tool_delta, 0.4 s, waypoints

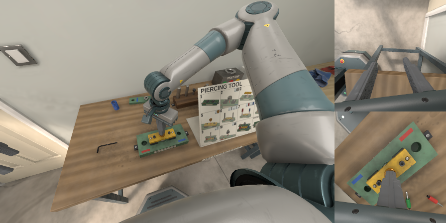R -25 460 278, 0 100 0, -84 0 54, 0. L -566 419 131, 0 100 0, -49 0 87, 60. Base. Head -17 48. Camera 1409, 0 75 66, 100 0 0

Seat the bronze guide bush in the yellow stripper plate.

R501499517500500500501 L500500500 B500500500
